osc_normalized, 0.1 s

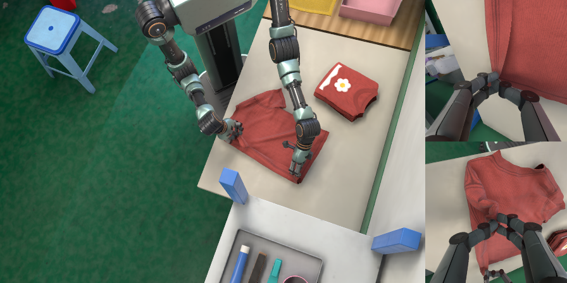R 440 -138 76, 3 35 -94, -57 77 27, 0, tips 0 -5 143, 12 7 145, -12 6 145. L 695 2 48, 38 -37 -85, -38 77 -51, 0, tips 0 0 142, 12 -4 146, -12 0 144. Base. Camera 996 -224 1695, -33 -1 -94, 42 89 -16

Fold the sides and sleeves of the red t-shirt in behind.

[-0.001, -0.002, 0.000, 0.000, 0.000, 0.000, 1.00, 0.000, 0.000, 0.000, 0.000, 0.000, 0.000, 0.000, 0.000, 0.000, 0.013, -0.028, 0.000, 0.000, 0.000, 0.000, 1.00, 0.000, 0.000, 0.000, 0.000, 0.000, 0.000, 0.000, 0.000, 0.000, -0.012, 0.030, 0.000]
